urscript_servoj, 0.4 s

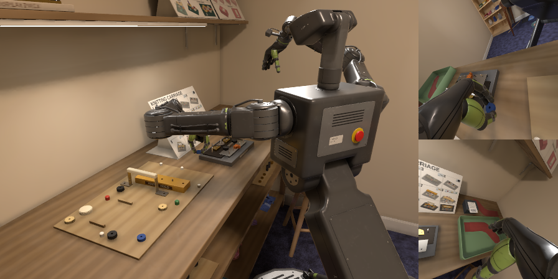R joints 114 35 -77 81 -101 93 -135, 563 -176 385, 0 0 -100, 100 0 0, 96, tips 15 -12 123, 21 106 124, 4 106 125, -13 107 122, -28 104 102. L joints 82 56 -88 84 122 -76 -80, 464 253 69, 0 1 -100, 21 98 1, 17, tips 16 -30 124, 24 -60 125, 6 -63 125, -10 -42 57, -22 -41 52. Torso joints 366. Base. Camera -605 660 574, 85 -37 -37, -40 -92 -1
servoj([1.9886, 0.6089, -1.3521, 1.4185, -1.7696, 1.6271, -2.3582]) # right
rq_move(0) # right
set_thumb([0.015, -0.012, 0.123]) # right
set_index([0.021, 0.106, 0.124]) # right
set_middle([0.004, 0.106, 0.125]) # right
set_ring([-0.013, 0.107, 0.122]) # right
set_little([-0.028, 0.104, 0.102]) # right
servoj([1.4234, 0.9737, -1.5368, 1.4670, 2.1269, -1.3260, -1.3984]) # left
rq_move(210) # left
set_thumb([0.016, -0.030, 0.124]) # left
set_index([0.024, -0.060, 0.125]) # left
set_middle([0.006, -0.063, 0.125]) # left
set_ring([-0.010, -0.042, 0.057]) # left
set_little([-0.022, -0.041, 0.052]) # left
set_torso([0.366])
set_base([0.000, 0.000, 0.0000])

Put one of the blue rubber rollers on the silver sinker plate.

servoj([1.9885, 0.6099, -1.3519, 1.4200, -1.7694, 1.6270, -2.3576]) # right
servoj([1.4624, 0.7584, -1.5532, 1.4321, 2.1396, -1.4867, -1.5686]) # left
rq_move(250) # left
set_thumb([0.016, -0.036, 0.122]) # left
set_index([0.023, -0.058, 0.124]) # left
set_middle([0.006, -0.060, 0.124]) # left
set_ring([-0.011, -0.042, 0.057]) # left
set_little([-0.021, -0.040, 0.052]) # left
set_base([0.000, 0.000, -0.0001])
